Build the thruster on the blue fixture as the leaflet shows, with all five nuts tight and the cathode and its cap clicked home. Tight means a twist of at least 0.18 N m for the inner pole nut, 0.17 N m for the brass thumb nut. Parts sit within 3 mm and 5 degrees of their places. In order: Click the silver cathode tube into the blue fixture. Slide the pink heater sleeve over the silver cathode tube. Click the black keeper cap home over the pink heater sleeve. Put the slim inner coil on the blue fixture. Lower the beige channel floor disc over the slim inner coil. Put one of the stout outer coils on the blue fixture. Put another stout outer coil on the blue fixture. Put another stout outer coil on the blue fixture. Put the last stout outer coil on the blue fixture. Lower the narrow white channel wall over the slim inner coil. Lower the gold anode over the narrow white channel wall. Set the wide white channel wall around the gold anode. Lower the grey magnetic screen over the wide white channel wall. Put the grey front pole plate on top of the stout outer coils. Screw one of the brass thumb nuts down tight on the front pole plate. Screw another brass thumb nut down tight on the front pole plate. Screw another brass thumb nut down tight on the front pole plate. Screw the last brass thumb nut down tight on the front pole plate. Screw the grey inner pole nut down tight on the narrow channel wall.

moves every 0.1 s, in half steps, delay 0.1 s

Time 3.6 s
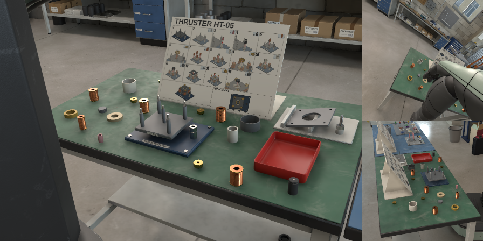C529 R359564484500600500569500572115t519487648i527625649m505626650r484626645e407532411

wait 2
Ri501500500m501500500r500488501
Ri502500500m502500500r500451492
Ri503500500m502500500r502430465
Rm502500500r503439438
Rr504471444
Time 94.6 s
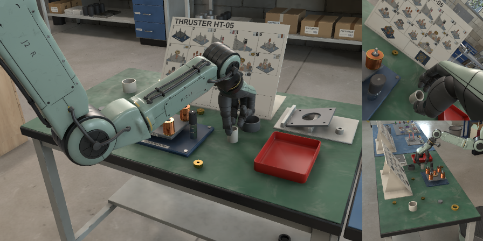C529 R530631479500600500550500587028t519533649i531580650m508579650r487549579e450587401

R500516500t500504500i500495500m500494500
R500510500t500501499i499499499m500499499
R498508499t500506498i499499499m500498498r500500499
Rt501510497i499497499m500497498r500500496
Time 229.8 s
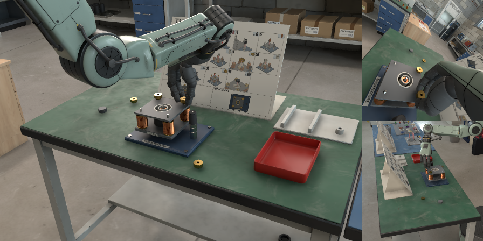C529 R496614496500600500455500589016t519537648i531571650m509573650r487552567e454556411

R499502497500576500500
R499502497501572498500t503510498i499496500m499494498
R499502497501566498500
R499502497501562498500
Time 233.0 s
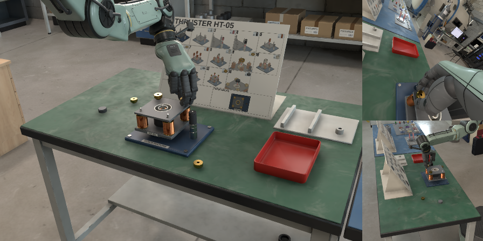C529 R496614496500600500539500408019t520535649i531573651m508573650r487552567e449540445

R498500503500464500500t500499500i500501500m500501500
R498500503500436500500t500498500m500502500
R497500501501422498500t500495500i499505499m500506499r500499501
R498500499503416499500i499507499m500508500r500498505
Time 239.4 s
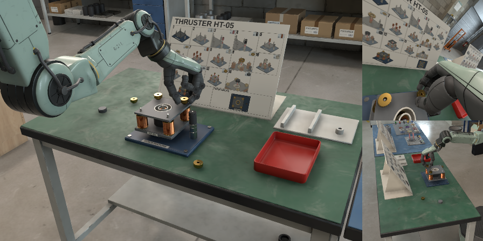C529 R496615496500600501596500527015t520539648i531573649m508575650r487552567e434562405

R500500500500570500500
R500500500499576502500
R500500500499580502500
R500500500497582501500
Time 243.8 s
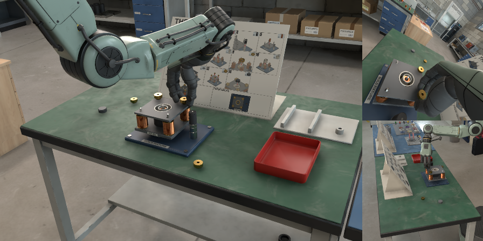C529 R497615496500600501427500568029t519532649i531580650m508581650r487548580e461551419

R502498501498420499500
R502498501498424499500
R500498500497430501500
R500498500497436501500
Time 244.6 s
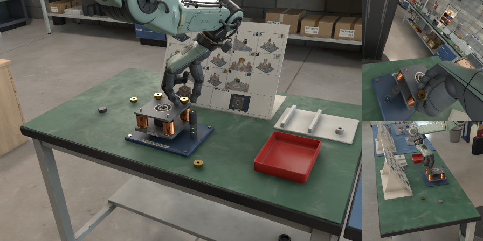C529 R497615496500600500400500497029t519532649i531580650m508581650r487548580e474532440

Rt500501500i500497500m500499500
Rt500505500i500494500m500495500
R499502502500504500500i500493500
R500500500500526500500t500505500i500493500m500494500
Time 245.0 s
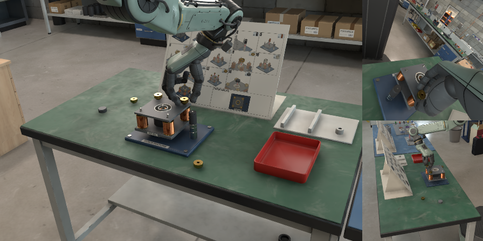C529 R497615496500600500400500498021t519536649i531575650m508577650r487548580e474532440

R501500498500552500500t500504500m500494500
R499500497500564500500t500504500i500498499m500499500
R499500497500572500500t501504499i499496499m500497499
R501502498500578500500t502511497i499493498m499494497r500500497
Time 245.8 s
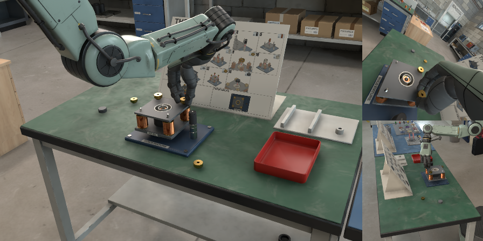C529 R496615496500600499452500588015t519539648i531572650m508575650r487548575e454556412

R498500499501578498500r500500497
R499500497501572498500r500501497
R499500497503568499500
R499500497500564500500r500501497
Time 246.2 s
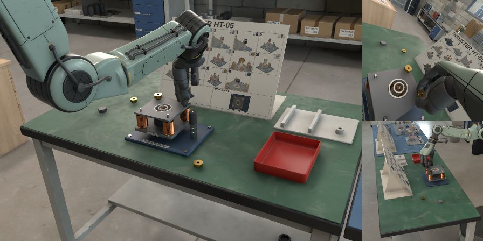C529 R496615496500600500506500600015t519539648i531572651m508575650r487549571e442561402

R499500497500560500500
R499500497501558498500i498489496r500501497
R499500497499556497500
R498500499498554499500
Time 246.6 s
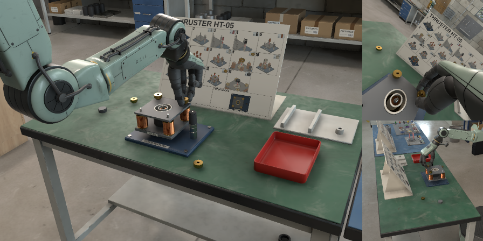C529 R496615496500600500548500588015t519539648i531572651m508575650r487550568e436563398

R498500499500556500500r499502499
R499500497500556500500
R499500497498556499500
R498500499498556499500
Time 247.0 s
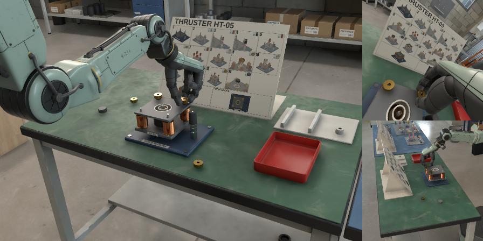C529 R496615496499600501580500560015t520539648i531572651m508575650r486552567e434563399

R498500499498560499500
R498500499498564499500
R498500499498568499500
R498500499497572501500
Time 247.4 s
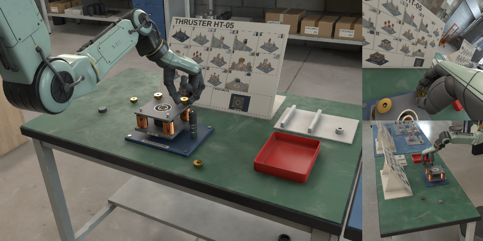C529 R496615497500600501599500516015t520539648i531572650m508575650r486552567e435561407

R498500499497574501500
R500500500499580502500
R500500500499584502500
R500500500497584501500
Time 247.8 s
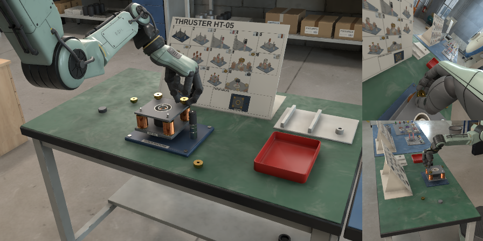C529 R496615497500600501590500457015t520539648i531572650m508574650r486552567e439555424

R500500500497582501500
R500500500499580502500
R500500500499578502500
R498498499499556502500
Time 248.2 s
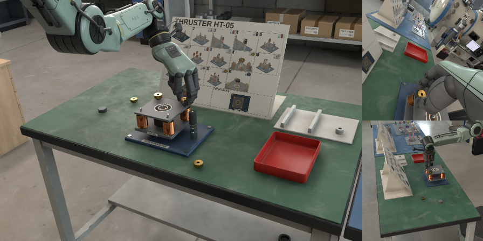C529 R496615497501600500548500412015t520539648i531571650m508574650r486552567e447543442

R498498499499524502500
hold
hold
Ri498490497m499491496
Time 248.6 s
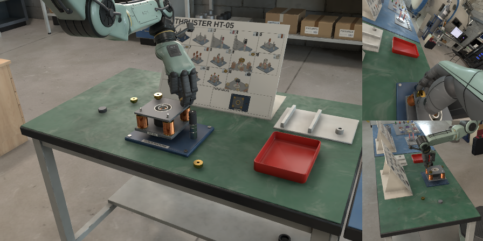C529 R496615497501600500538500408015t520538649i531571650m508574650r486552567e449540446

Rt500508498i499495499m500496499
Rt499500500i499500500m500501500
R498500499502496501500t500499500i500501500
R498500499502490501500m500501500
R497500501500464500500t500499500i500501500
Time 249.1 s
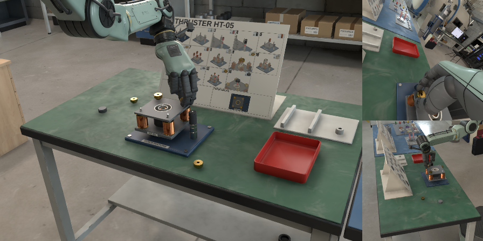C529 R496615497500600500541500409019t521536649i532573651m508575650r486552567e449541444

R497500501500436500500m500502500
R498500499501422498500t499495499i499505499m500505499r500499501
R498500499501416498500t499494499i499508498m500506499r500498506
R500500500501414498500t499496500i499508498m500504500
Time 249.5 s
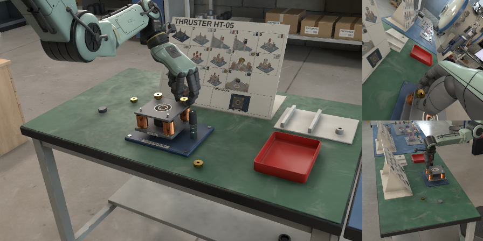C529 R496615497499600499582501443027t520533648i531579650m508580650r486551569e441552430

R500498500501414498500i500504499m500501500r501499506
R501498498501416498500i500499500r501499506
R501498498504418498500t500501500i500498501r501499506
R501496498504422498500i500498501r500499505
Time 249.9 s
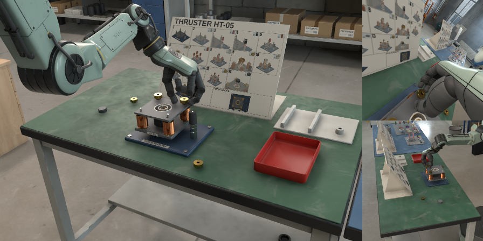C529 R496615496499600499600501502031t520531649i531581649m508581650r487549577e436560412

R501496498502428497500
R501496498501432498500
R501498498503436499500
R503498499504440498500
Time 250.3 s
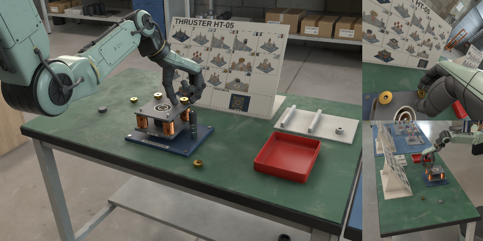C529 R495615496499600499586501551030t520532649i531581650m508581650r487549580e434563401

R503496499504444498500
R502496497501444498500
R504496498501444498500
R503496499503444499500
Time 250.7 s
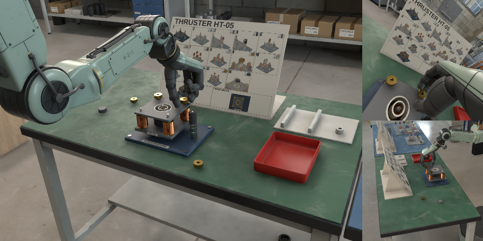C529 R496615496500600499557501582030t520532649i531581650m508581650r487549580e435563398

R503496499503444499500
R503498499501444498500
R503498499500442500500
R503498499500440500500
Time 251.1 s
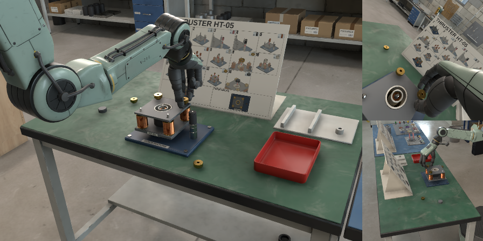C529 R496615496500600500517500599030t520532649i531581650m508581650r487549580e440562400

R504498500500436500500
R503500499499432502500
R503500499499428502500
R504500500500424500500
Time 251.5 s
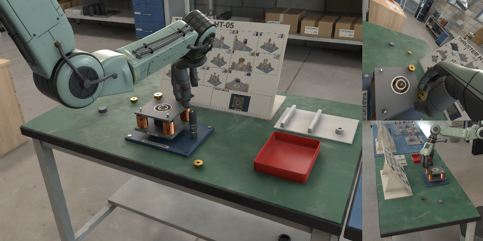C529 R496615496500600500466500594030t520532649i531581650m508581650r487549580e450558408

R503498502500418500500
R502498501499416502500
R502498501497418501500
R502500501498420499500
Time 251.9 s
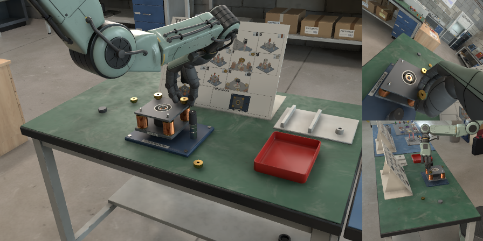C529 R497615496500600501417500556030t520532649i531581650m508581650r487549580e464548422

R502498501498424499500
R502498501497430501500
R502498501498434499500
R500498500498456499500
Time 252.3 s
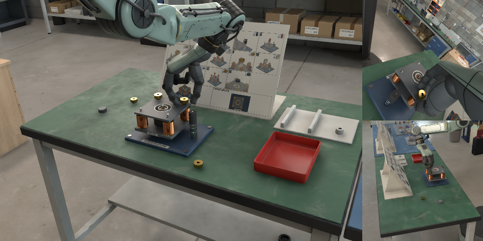C529 R497615496500600501400500505030t520532649i531581650m508581650r487549580e473534437

hold
hold
R500500500500500500500
R500500500
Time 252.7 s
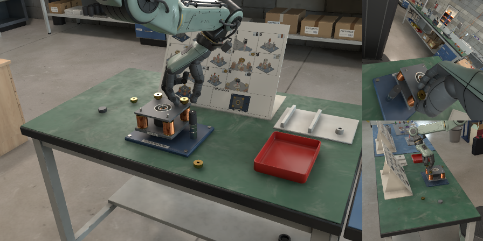C529 R497615496500600500400500497030t520532649i531581650m508581650r487549580e474532440

Ri500498500m500499500
Rt500504500i500495500m500496500
R500500500498504499500t500507500i500494500m500492500
R500500500500524500500t500504500i500494500m500495500
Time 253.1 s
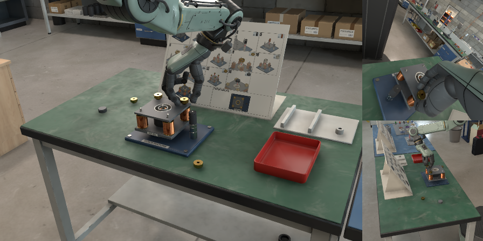C529 R497615496500600500400500499023t520535649i531576650m508577650r487549580e474532440

R501500498500550500500t500504500i500494500m500495500
R499500497500566500500t500502499i500498499m500498499
R499500497500574500500t501509497i499496498m499495497r500500497
R501500498503578499500t501515495i499494497m499491496r500500496
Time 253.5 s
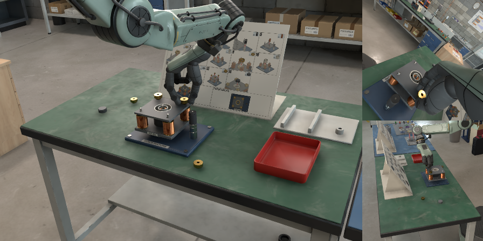C529 R496615496500600499410500543018t520538648i531573650m508576650r487549579e468544427

R500500500503582499500t502516495m499490496
R500500500502584501500i499493498r500500497
R500500500502582501500r500500497
R498500499501580498500t501514496r500500497
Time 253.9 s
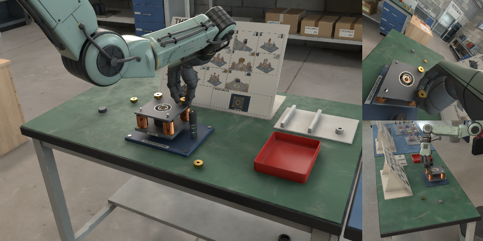C529 R496615496499600499452500588015t520539648i531572649m508575650r487549575e455556412

R498500499501576498500r500500497
R498500499501572498500r500501497
R501500498501568498500
R501498498501562498500r500501497
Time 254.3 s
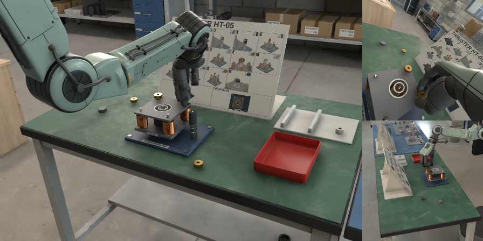C529 R496615496499600500506500600015t520539648i531573649m508575650r487550571e442561402

R500498500501558498500
R500500500500556500500r500501497
R501500498500556500500
R499500497498556499500
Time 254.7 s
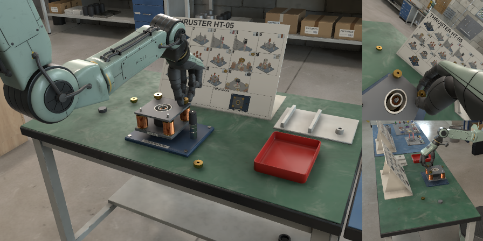C529 R496615496499600500548500587015t521539648i531573650m508575650r487551568e436563398

R498498499498554499500
R500500500498554499500
R501500498500556500500
R499498497500556500500
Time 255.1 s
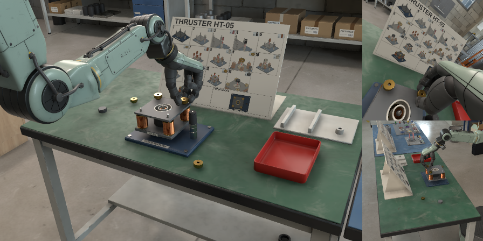C529 R496615496499600501580500560015t521539648i531573650m508575650r487551567e434563399

R498500499498558499500
R500500500498562499500
R500500500499568502500
R500500500499572502500
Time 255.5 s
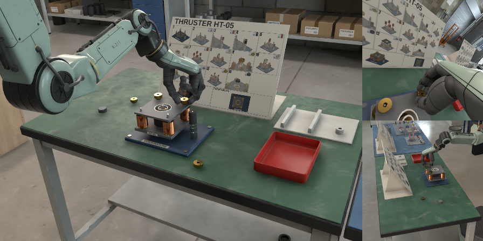C529 R496615497500600501599500516015t521539648i531573650m508575650r487551567e435561407

R500500500497574501500t499513496r500501500
R501500498497578501500
R501500498499582502500
R501500498499584502500
